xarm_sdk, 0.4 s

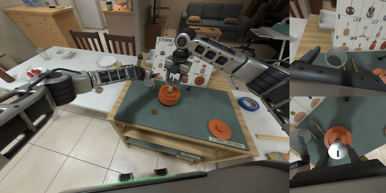R 491 -202 974, 0 0 -100, -67 -74 0, 54. L 648 -91 923, 70 -48 -53, -57 -82 0, 107. Base. Head -6 51. Camera 116 -8 1327, 63 -7 -78, -11 -99 0
right.set_servo_cartesian([491.1, -201.6, 974.1, 179.9, -0.1, -42.3])
right.set_gripper_position(419)
left.set_servo_cartesian([648.1, -91.4, 923.0, -180.0, -58.0, -34.8])
left.set_gripper_position(825)
base.move(0.0, 0.0, 0.0)
head.move(-6.1, 51.0)

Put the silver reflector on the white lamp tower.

right.set_servo_cartesian([491.1, -201.9, 958.7, 180.0, -0.2, -42.3])
right.set_gripper_position(342)
left.set_servo_cartesian([648.0, -91.5, 923.0, -179.9, -57.9, -34.9])
